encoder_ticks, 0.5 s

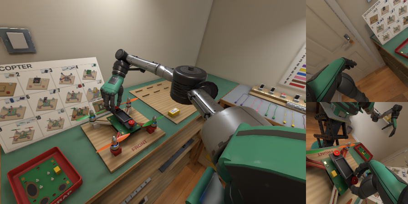R joints 102 42 -96 46 130 -102 -106, 558 -307 968, -1 1 -100, -41 91 2, 30, tips 15 24 124, 23 69 125, 6 69 125, -10 40 66, -22 39 60. L joints 52 75 -14 130 74 -94 42, 432 286 1086, 1 0 -100, -100 1 -1, 96, tips 15 12 123, 21 -106 124, 4 -106 125, -13 -107 122, -28 -104 102. Torso joints 229. Base. Head -46 26. Camera 128 -66 1302, 56 -64 -52, -71 -70 10
3210,2526,960,2576,3532,886,845,30,15,24,124,23,69,125,6,69,125,-10,40,66,-22,39,60,2645,2903,1889,3531,2893,976,2526,96,15,12,123,21,-106,124,4,-106,125,-13,-107,122,-28,-104,102,229,0,0,2048,1528,2345

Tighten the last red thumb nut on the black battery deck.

3210,2527,959,2578,3531,887,846,19,15,27,124,23,62,126,6,61,126,-10,40,66,-21,39,60,2645,2903,1889,3531,2893,976,2526,96,15,12,123,21,-106,124,4,-106,125,-13,-107,122,-28,-104,102,229,0,0,2048,1529,2344
